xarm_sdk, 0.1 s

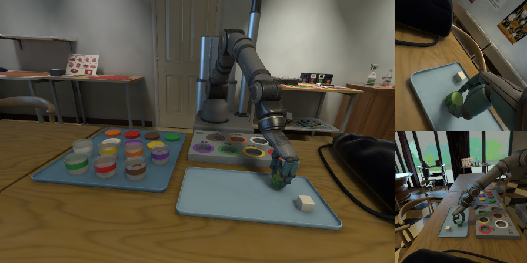R 600 159 36, 0 0 -100, 96 29 0, 17, tips 13 18 104, 13 59 105, 5 37 57. Base. Camera 1010 -21 299, -93 -6 -36, -8 100 4
arm.set_servo_cartesian([600.2, 159.4, 35.6, -179.7, 0.2, 106.6])
arm.set_gripper_position(176)
arm.move_thumb(12.8, 18.5, 104.2)
arm.move_index(12.6, 58.8, 105.4)
arm.move_middle(5.5, 36.7, 57.4)
base.move(0.0, 0.0, 0.0)

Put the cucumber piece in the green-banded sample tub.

arm.set_servo_cartesian([600.3, 136.3, 70.1, -179.7, 0.2, 104.6])
arm.set_gripper_position(22)
arm.move_thumb(13.6, 28.8, 102.2)
arm.move_index(13.7, 48.9, 103.3)
arm.move_middle(5.5, 36.7, 54.4)
base.move(-0.1, 0.0, 0.0)
